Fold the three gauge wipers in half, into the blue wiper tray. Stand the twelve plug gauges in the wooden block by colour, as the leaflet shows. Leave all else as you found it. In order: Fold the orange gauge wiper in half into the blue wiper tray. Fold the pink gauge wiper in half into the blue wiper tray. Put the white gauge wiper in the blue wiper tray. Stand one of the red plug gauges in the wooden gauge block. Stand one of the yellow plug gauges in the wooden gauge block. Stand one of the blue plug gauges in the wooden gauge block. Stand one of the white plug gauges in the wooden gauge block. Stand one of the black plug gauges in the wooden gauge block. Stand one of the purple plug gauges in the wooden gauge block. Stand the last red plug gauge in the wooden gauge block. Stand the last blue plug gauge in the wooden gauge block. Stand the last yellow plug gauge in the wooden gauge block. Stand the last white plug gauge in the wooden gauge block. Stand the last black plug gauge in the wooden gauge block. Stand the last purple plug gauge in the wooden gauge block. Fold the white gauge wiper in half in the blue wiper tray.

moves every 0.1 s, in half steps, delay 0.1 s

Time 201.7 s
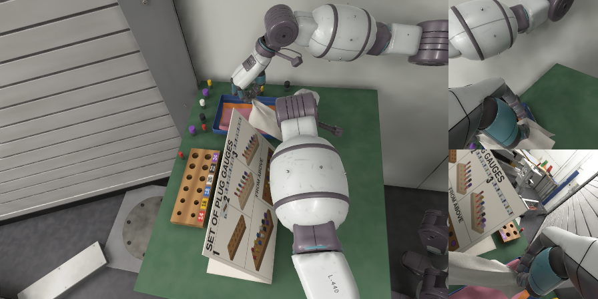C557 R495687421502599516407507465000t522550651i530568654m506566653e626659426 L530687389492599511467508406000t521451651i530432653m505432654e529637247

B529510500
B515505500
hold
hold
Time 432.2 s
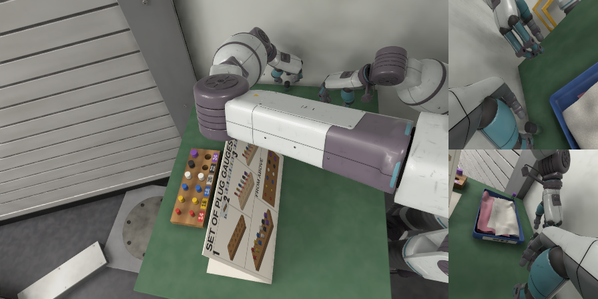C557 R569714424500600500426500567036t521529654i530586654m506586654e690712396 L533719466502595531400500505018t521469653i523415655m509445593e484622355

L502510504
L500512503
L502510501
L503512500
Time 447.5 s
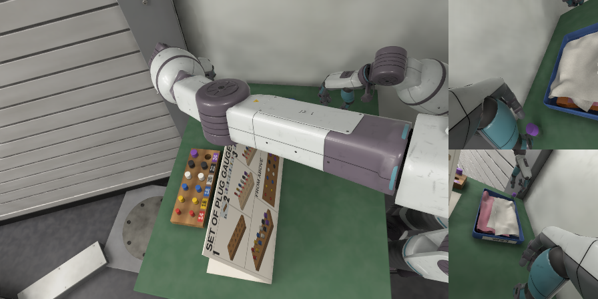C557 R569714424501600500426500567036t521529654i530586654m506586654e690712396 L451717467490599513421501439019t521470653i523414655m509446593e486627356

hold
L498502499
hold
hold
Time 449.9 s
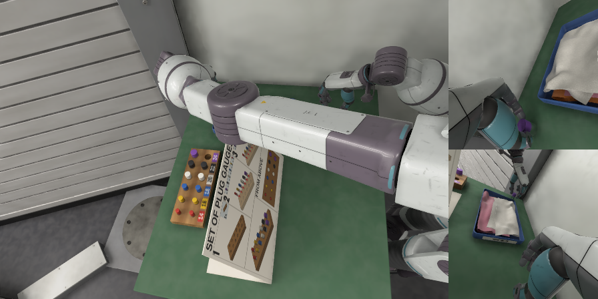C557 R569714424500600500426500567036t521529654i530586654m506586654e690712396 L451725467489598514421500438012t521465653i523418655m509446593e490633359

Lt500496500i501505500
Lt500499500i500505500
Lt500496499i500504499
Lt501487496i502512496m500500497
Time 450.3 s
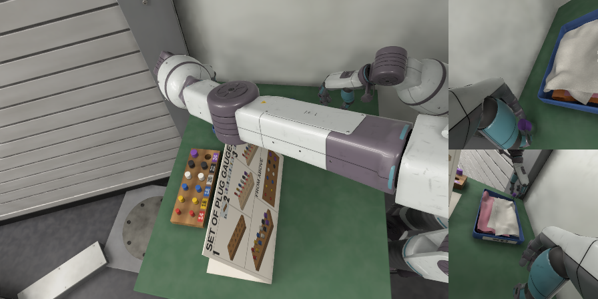C557 R569714424500600500426500567036t521529654i530586654m506586654e690712396 L451725467489598514421500438009t521463654i523422655m509446593e490632359

Lt502478493i503519493m500501496
Lt502476492i503521492
Li504522492m500500496
Lm500500496
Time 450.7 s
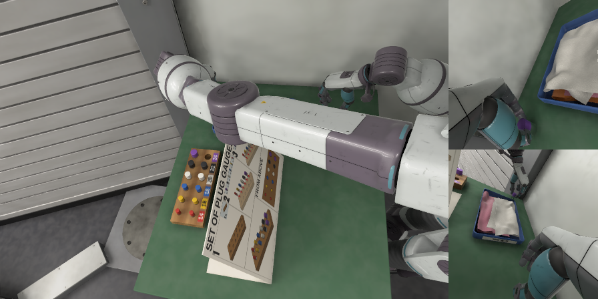C557 R569714424500600500426500567036t521529654i530586654m506586654e690712396 L451726467489598514421500438005t521461653i524423654m509447589e490633359

Lm500500496
Lm500500496
hold
Lt503478493m500500496
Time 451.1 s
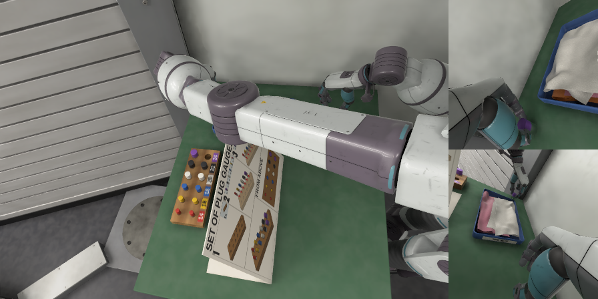C557 R569714424500600500426500567036t521529654i530586654m506586654e690712396 L451725467489598514421500438005t521461653i525423655m509446584e490633359

hold
Lm500499497
L500496500
L501484498
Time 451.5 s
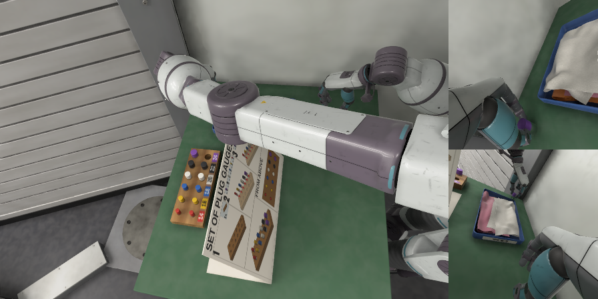C557 R569714424500600500426500567036t521529654i530586654m506586654e690712396 L451725467489598514421500438006t521461653i525423655m509446580e490633359

L501466496m500499499
L502446491
L501436483
L501440463
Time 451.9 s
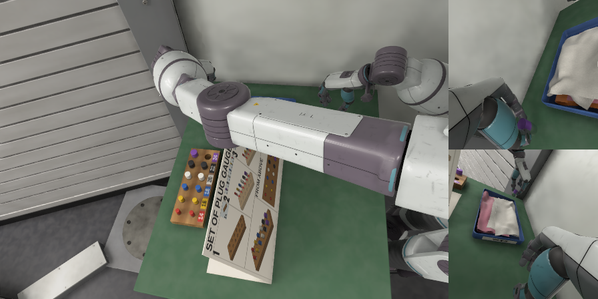C557 R569714424500600500426500567036t521529654i530586654m506586654e690712396 L451717466488598514421500438006t521461653i525423655m509445579e485628355

L505456440500500497500
L502474420
L500486413500502497500e457474407
L500494410500504497500e464478410
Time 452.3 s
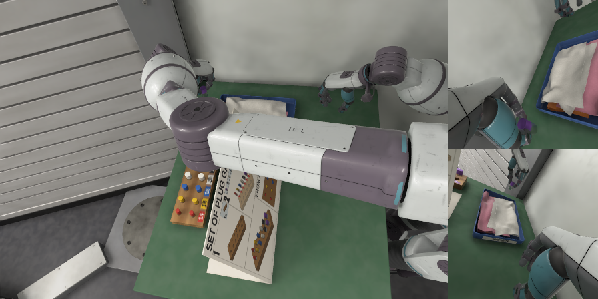C557 R569714424500600500426500567036t521529654i530586654m506586654e690712396 L452709453488598514421499438006t521461653i525423655m509445579e475620337

L504498411e470484412
L505502410500504497500e474490410
L507498411500504497500e479488414
L510500411498504499500e483488415
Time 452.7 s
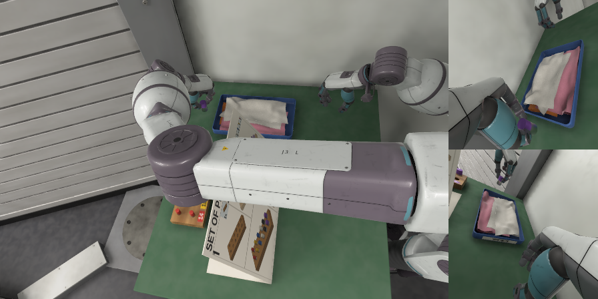C557 R569714424500600500426500567036t521529654i530586654m506586654e690711396 L452709435489598515420500440006t521461653i525423655m509445579e468616318

L511502412498504499500e486490418
L513502413500506497500t504478493e491492418
L511500412e494492418
L507502411e496492418
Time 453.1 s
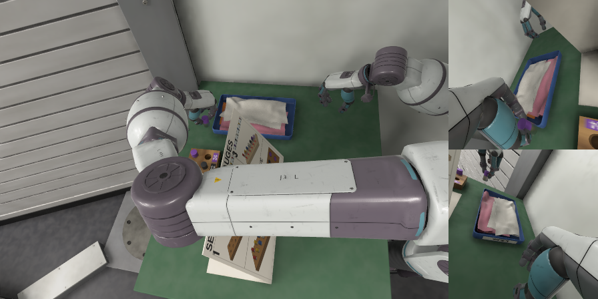C557 R569714424500600500426500567036t521529654i530586654m506586654e690711396 L455709415490598515418500443006t522461653i525423655m509445579e465613296

L503504410e500494420
L496504412500496497500e504496418
L492506417502492497500e506498418
L492520433502492497500e509506438
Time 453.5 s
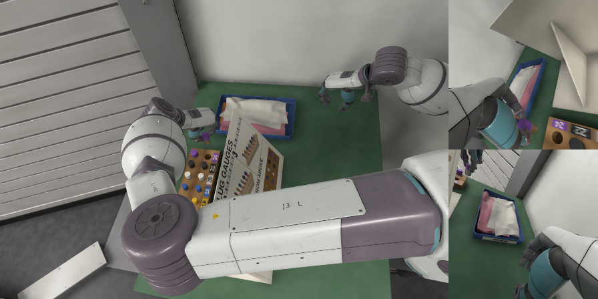C557 R569714424500600500426500567036t521529654i530586654m506586654e690711396 L455710397490598516420502441006t522461653i525423655m509445579e465611278

L495534455501494496500e506514464
L497532482e503514490
L499534494e500516503
L500516503e500506503
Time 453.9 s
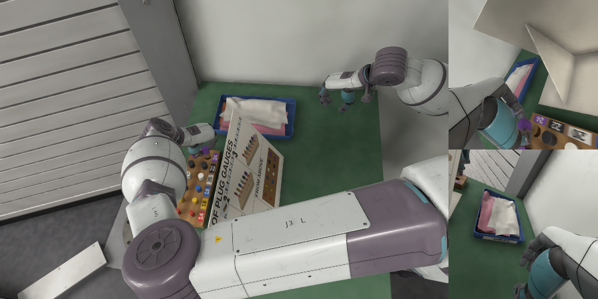C557 R569714424501600500426500567036t521529654i530586654m506586654e690712396 L454716390492598516421504439006t522461653i525423655m509445579e466614273

hold
hold
hold
hold
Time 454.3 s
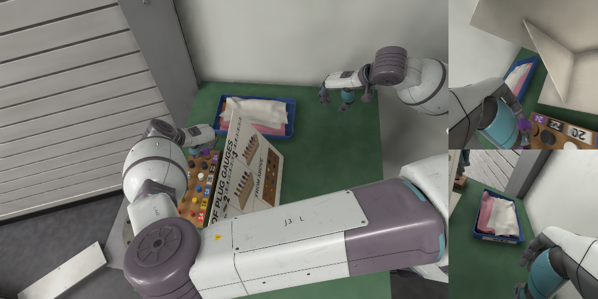C557 R569714424500600500426500567036t521529654i530586654m506586654e690712396 L454717391492598516421503439006t522461653i525423655m509445579e466615274

L500502500
L499504502
L497504500
L500504500
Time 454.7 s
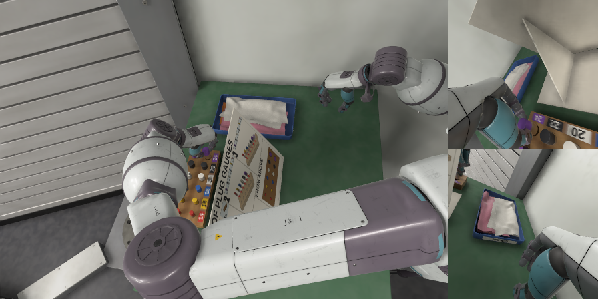C557 R569714424500600500426500567036t521529654i530586654m506586654e690712396 L454718391492598516421503439006t522461653i525423655m509445579e466615274

L500504500
hold
L500502500
L501502498
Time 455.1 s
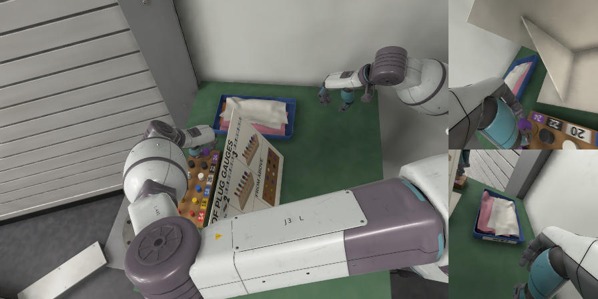C557 R569714424500600500426500567036t521529654i530586654m506586654e690712396 L454719391492598516421503439006t522461653i525423655m509445579e466615275

hold
L500502500
L500502500
L500504500
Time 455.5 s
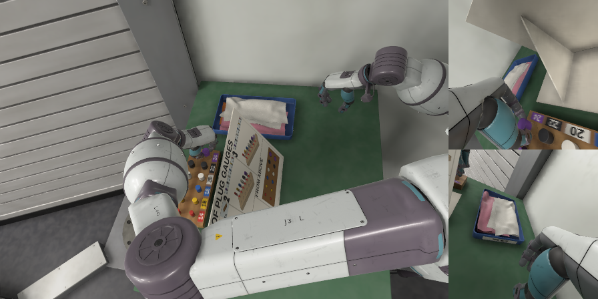C557 R569714424500600500426500567036t521529654i530586654m506586654e690712396 L454719391492598516421503439006t522461653i525423655m509445579e466616275

L500504500
L500506500t505478493
L500508500
L500508500
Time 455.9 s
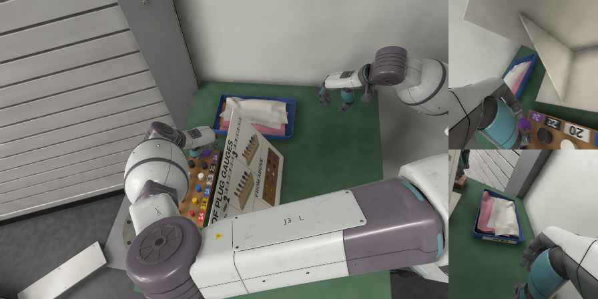C557 R569714424500600500426500567036t521529654i530586654m506586655e690712396 L454720391492598516421503439006t523461653i525423655m509445579e466616275

L500508500
L500508500
L500508500
L500506500
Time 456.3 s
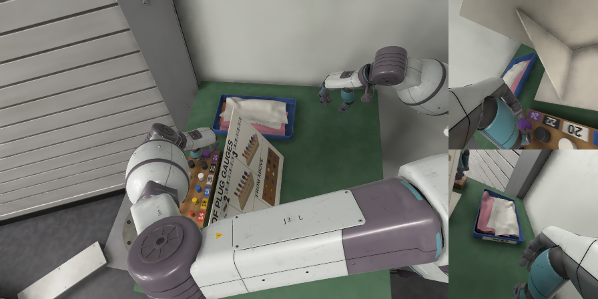C557 R569714424500600500426500567036t521529654i530586654m506586654e690712396 L454722391492598516421503439006t524461653i525423655m509445579e466617275

hold
L500502500
L501504498
hold
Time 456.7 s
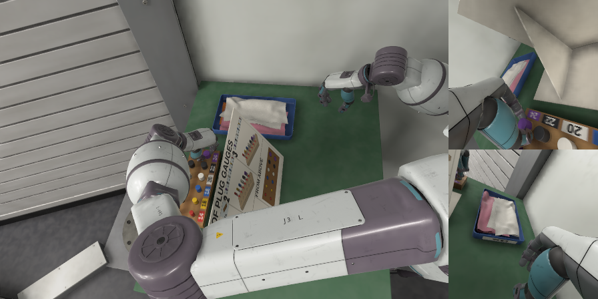C557 R569714424500600500426500567036t521529654i530586654m506586654e690712396 L454723391492598516421503439006t524461653i525423655m509445579e466618276

L500504500
Lt502478493
L500500500
hold
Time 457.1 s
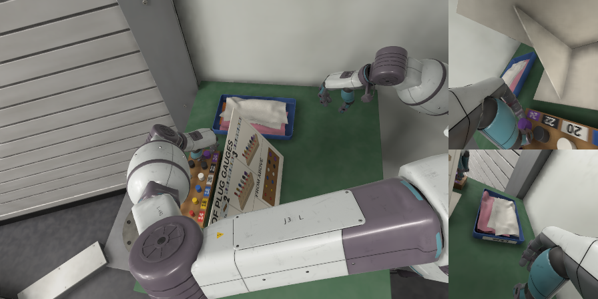C557 R569714424500600500426500567036t521529654i530586654m506586654e690712396 L454723391492598516421503439006t523461653i525423655m509445579e467618276

hold
hold
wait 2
Lt502481494i502519493
Lt501492498i501508498
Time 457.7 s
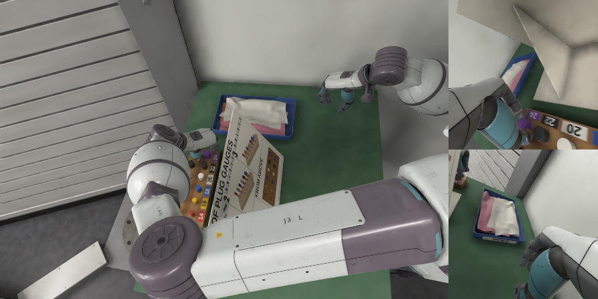C557 R569714424500600500426500567036t521529654i530586654m506586654e690712396 L454723391492598516421503439006t523461653i525423655m509445579e467618276

Lt500501500i501500500
Li501499500
Lt500501500
Li499500500
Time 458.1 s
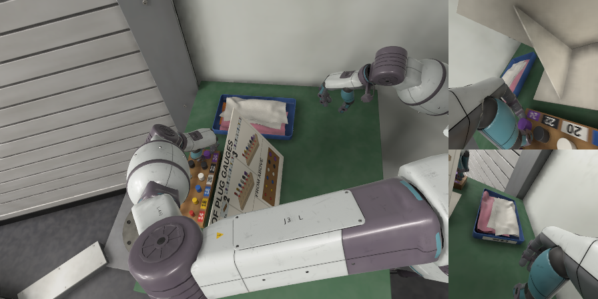C557 R569714424500600500426500567036t521529654i530586654m506586654e690712396 L454723391492598516421503439009t523463653i525421655m509445579e467618276

Lt500502500i499498500
Lt500504500i499496500
Lt500505500
Lt500503500m500501504
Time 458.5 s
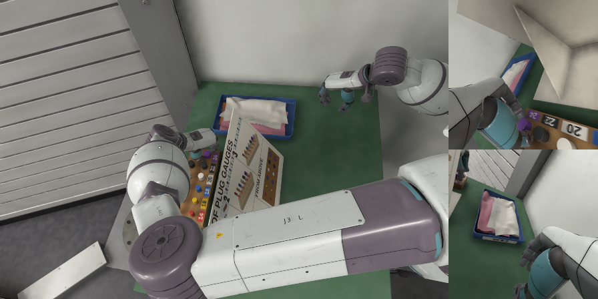C557 R569714424500600500426500567036t521529654i530586654m506586654e690712396 L454723391492598516421503439012t523465653i524419655m509445579e466618276

Lt499501500m500501508
Li499499500m500502509
Lm500500508
L498494499m500500506
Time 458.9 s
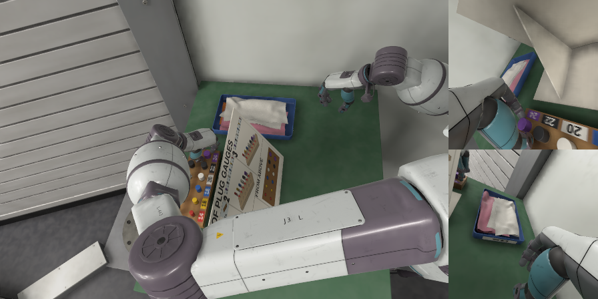C557 R569714424500600500426500567036t521529654i530586654m506586655e690712396 L454723391492598516421503439015t522468653i523417655m509446586e466618276

L498486499m500500503
L500474500m500500502
L503468500
L502466501
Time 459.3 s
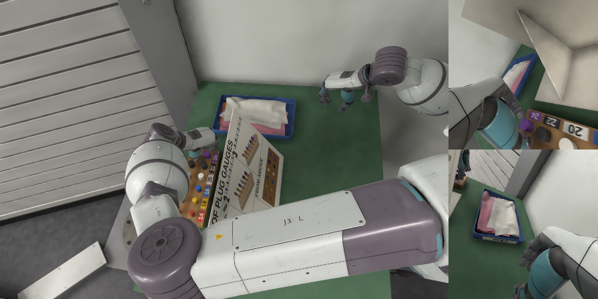C557 R569714424500600500426500567036t521529654i530586654m506586654e690712396 L454721391492598516421503438016t522468653i523416655m509446592e466617275

L500472500
L500484500
hold
hold
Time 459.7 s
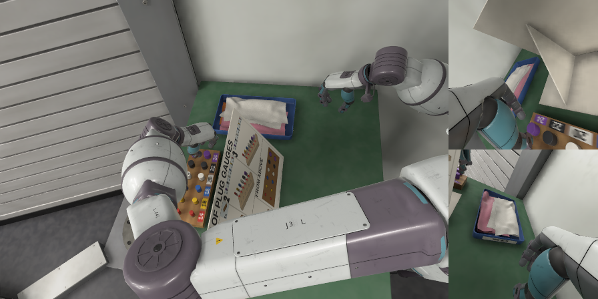C557 R569714424500600500426500567036t521529654i530586654m506586654e690712396 L454715391492598516421503439016t522468653i523416655m509446592e466615273

L498486499t500501500i500499500
L497472495t499505500i499496500
L492456488t499508500i499492500e501474480
L488448480t500510500i499490500e503472474
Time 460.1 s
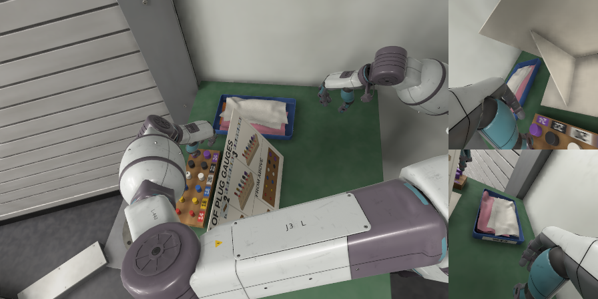C557 R568714424500600500426500567036t521529654i530586654m506586654e690712396 L454711390492598516421503439020t522470653i522414655m509446592e467614272

L484442472t500511500i499489500e505472465
L481442462t500511500i499489500e508476458
L479452453t500509500i500492500e509480453
L476454447e511482450
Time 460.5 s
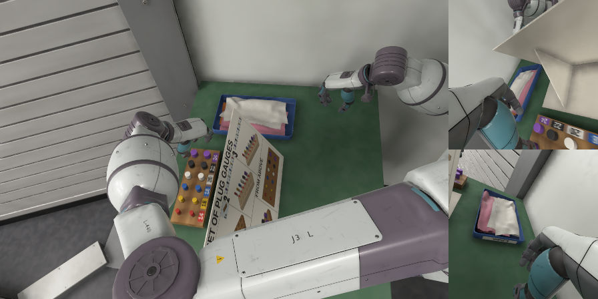C557 R569714424500600500426500567036t521529654i530586654m506586654e690712396 L450699383491598516421503439039t521483653i521400655m509446592e467608265

L476462443e513486452
L475462444e515486453
L476468447e514488460
L479476453e513492464
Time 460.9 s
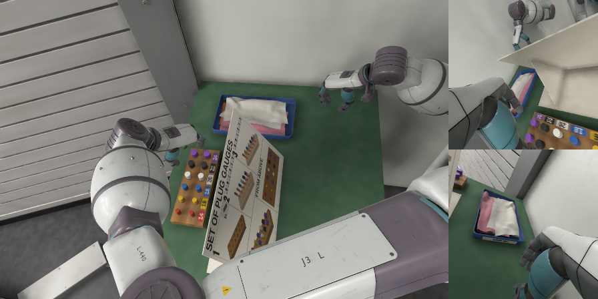C557 R569714424500600500426500567036t521529654i530586654m506586654e690712396 L445691372491598516421503439044t521487653i522397655m509446592e470605255

L485480465e509494476
L489488476
L494494488500500500500
L498498496
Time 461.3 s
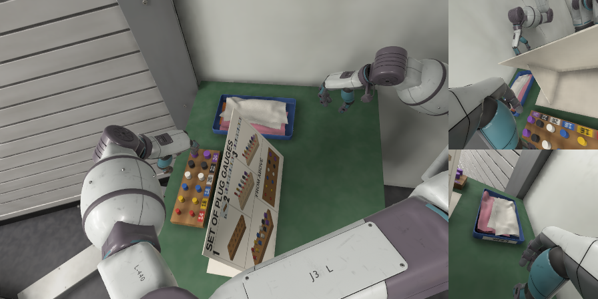C557 R569714424500600500426500567036t521529654i530586654m506586654e690712396 L442687365492598516421503439044t521487653i522397655m509446592e472604249

hold
hold
L503500515500504500500
L507500533500510500500
L513502554499516502500
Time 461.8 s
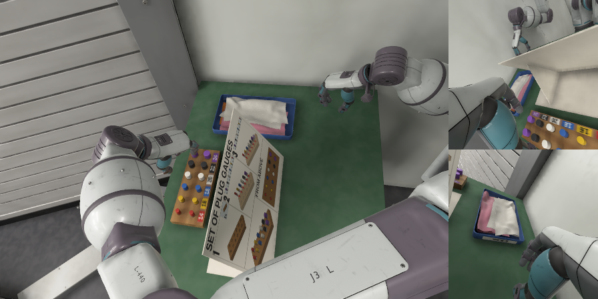C557 R569714424500600500426500567036t521529654i530586654m506586654e690712396 L443687365492598516421503439044t521487653i522397655m509446592e472604249

L518502568497522500500
L523500577496526502500e475498585
L526500580496528502500e478496592
L529502582498528503500e481500595
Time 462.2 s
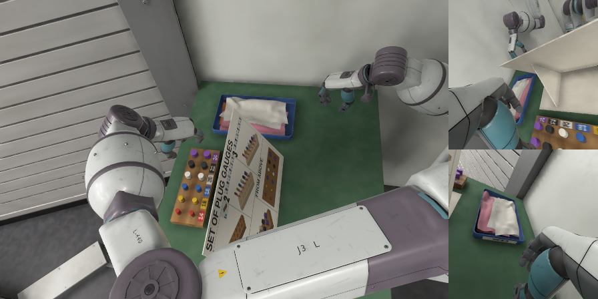C557 R569714424501600500426500567036t521529654i530586654m506586654e690712396 L446688378494598516413502451044t521487653i522397655m509446592e468605263

L532504579497528500500e485504596
L533506575497530500500e490506597
L531502573497530500500e494504595
L532504569496530502500e496504594
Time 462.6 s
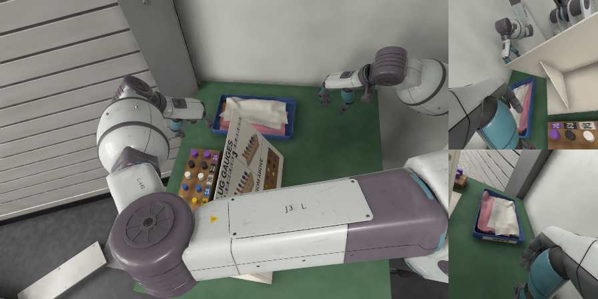C557 R569714424501600500426500567036t521529654i530586654m506586654e690712396 L453688395496599515404501471044t521487653i522397655m509446592e464605283

L533508565494530501500e501506595
L534512563494530501500e505508593
L535518561494528501500e510512593
L540534555494528501500e513518592
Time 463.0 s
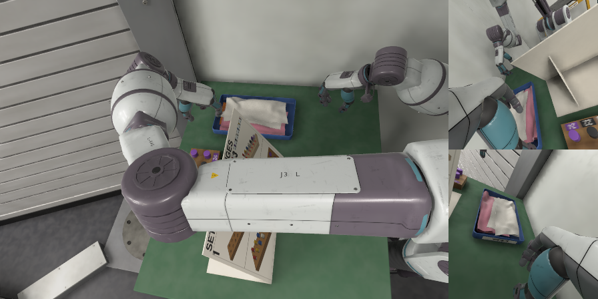C557 R568714424500600501426500567036t521529654i530586654m506586654e689712396 L459689408499599513400500492044t521487653i522397655m509446592e464606302

L543538555494528501500e517518591
L546546552493530502500e522522591
L548554549493530502500e527526591
L548554546493528502500e530526588
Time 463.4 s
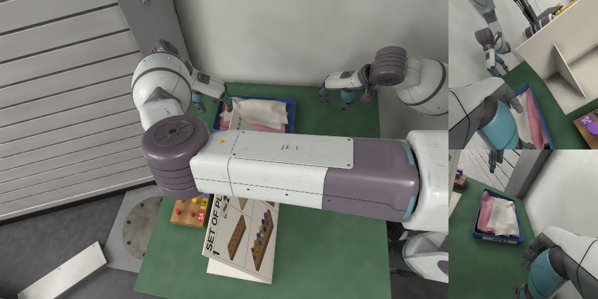C557 R569714424501600500426500567036t521529654i530586654m506586654e690712396 L468698419502600508401500513044t521487653i522397655m509446592e468611322

L547556540492526504500e534528583
L545558533492524504500e533530575
L538546530495522503500e531524563
L529534521496516502500e524516547
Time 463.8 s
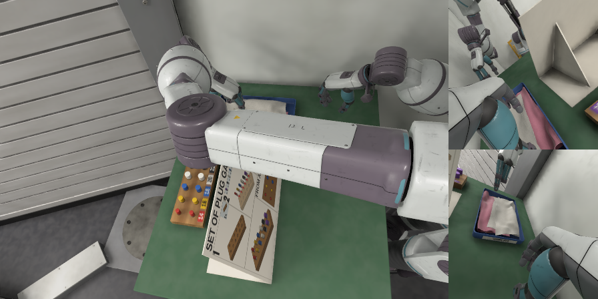C557 R569714424501600500426500567036t521529654i530586654m506586654e690712396 L478710428501600503405500532044t521487653i522397655m509446592e474617339

L523528513496510502500
L511514506
L503502502499502502500
hold
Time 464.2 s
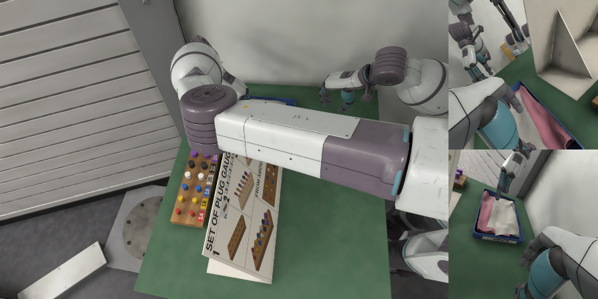C557 R569714424500600500426500567036t521529654i530586654m506586654e690712396 L483715431500600500408500540044t521487653i522397655m509446592e478620346

hold
hold
L502504501
L502510501
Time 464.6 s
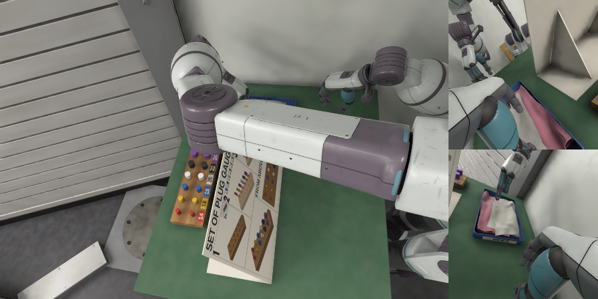C557 R569714424500600500426500567036t521529654i530586654m506586654e690712396 L483715431500600500408500540044t521487653i522397655m509446592e478620347

L503512500
L503512500
L502512501503500500500
L500514500
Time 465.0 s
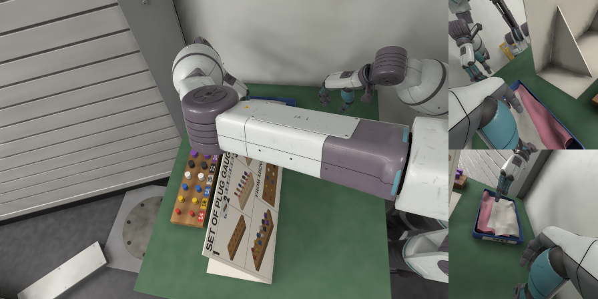C557 R569714424500600500426500567036t521529654i530586654m506586654e690712396 L483718431500600500408500540044t521487653i522397655m509446592e479621347

L501512498
L501512498
L502512501
L502512501
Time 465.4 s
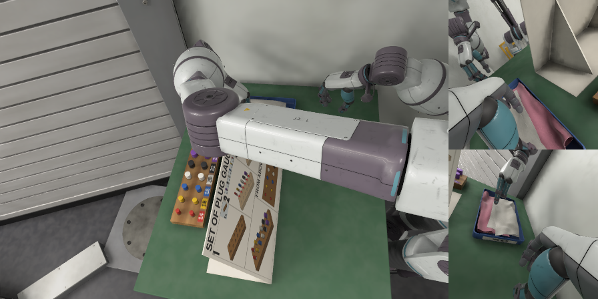C557 R569714424500600500426500567036t521529654i530586654m506586654e690712396 L483720431500600501408500540044t521487653i522397655m509446592e479623347

L500510500
L500512500
L500512500
L500512500
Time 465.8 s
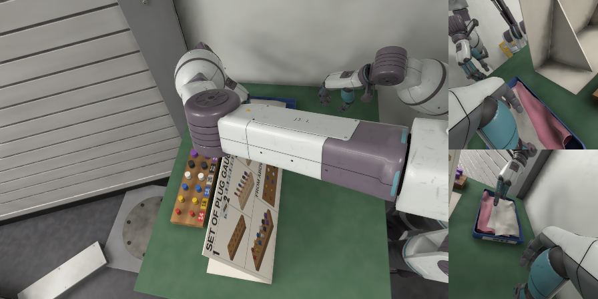C557 R569714424500600500426500567036t521529654i530586654m506586655e690712396 L484723431500600501408500540044t521487653i522397655m509446592e480625347

L500512500
L500512500
L500512500
L500510500
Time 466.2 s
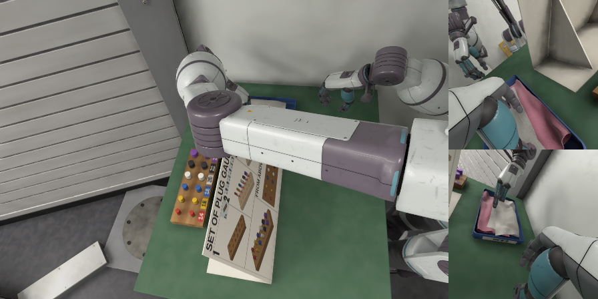C557 R569714424500600500426500567036t521529654i530586654m506586654e690712396 L484725431500600501408500540044t521487653i522397655m509446592e481626348

L500512500e502500507
L500512500
L500512500
L500512500500502500500
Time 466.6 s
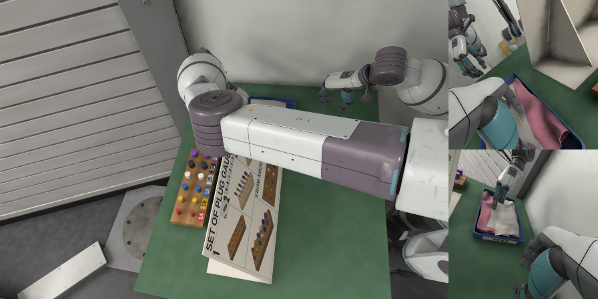C557 R569714424500600500426500567036t521529654i530586654m506586654e690712396 L484727431500600501408500540044t521487653i522397655m509446592e481626349

L500512500i500499499
L500500500500500500500t500501500
hold
Li499499500
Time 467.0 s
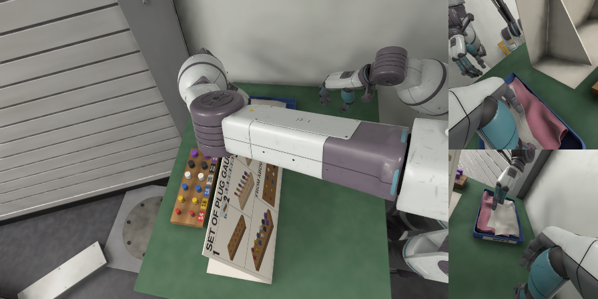C557 R569714424500600500426500567036t521529654i530586654m506586654e690712396 L484728431500600501409500540045t522487653i522397654m509446592e481627349

hold
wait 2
Li500500501
L500502500500500500500
L502502501500500503500
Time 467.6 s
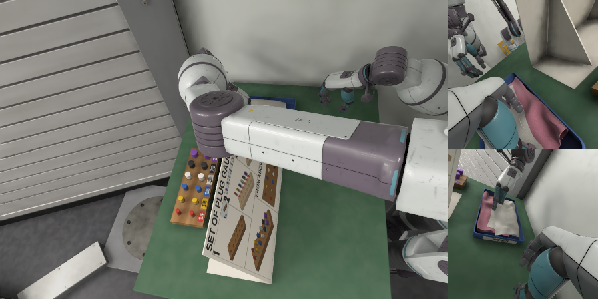C557 R569714424500600500426500567036t521529654i530586654m506586654e690712396 L484728431500600501409500541045t521487653i521396655m509446592e481627349

Li501500500
L500502500500500503500
L500504500503500502500
L500504500503500502500t499501500
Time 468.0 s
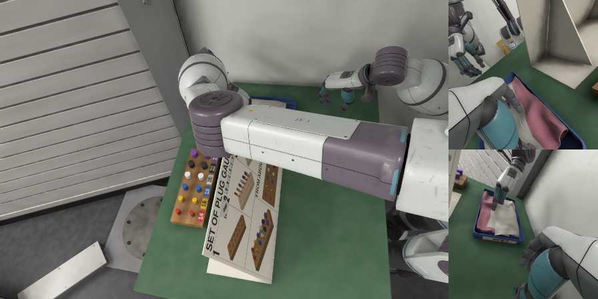C557 R569714424500600500426500567036t521529654i530586654m506586654e690712396 L484728431498600502409497541045t522487653i522397655m509446592e481627348

hold
hold
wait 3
L494504501500500503500t500503500i500497499
L492504504t500507500i500493499
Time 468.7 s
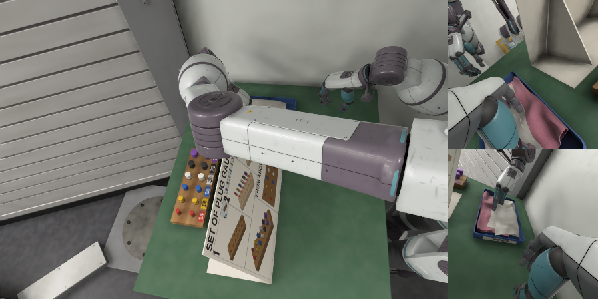C557 R569714424500600500426500567036t521529654i530586654m506586654e690712396 L484728431498600502409497541045t521488653i522397655m509446592e481626348

L492504504t500508500
L493504502i500495500
Lt500504500
hold
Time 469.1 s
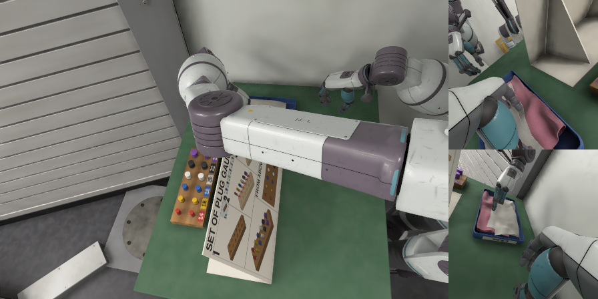C557 R569714424500600500426500567036t521529654i530586654m506586654e690712396 L482728432497600502409496541055t521494653i521391654m509446592e481627348

Lt501501500
Li500502501
L500504500t500494500i500507501m500500499
Lt500490500i501512500m500500496
Lt500485500i501516500
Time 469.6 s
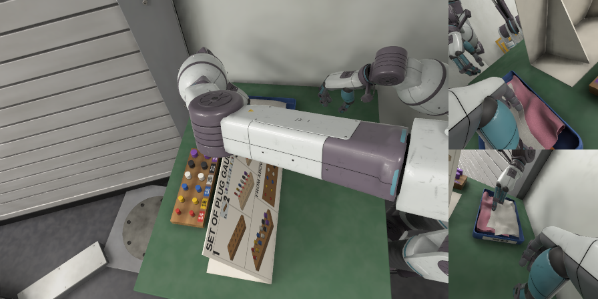C557 R569714424500600500426500567036t521529654i530586654m506586654e690712396 L482728432497600502409496541051t521492653i521394655m509446591e481627349

Lt500488500i501514500m500500496
Lt500491500m500500496
Li500506499m500500496
Lt500496500m500500496
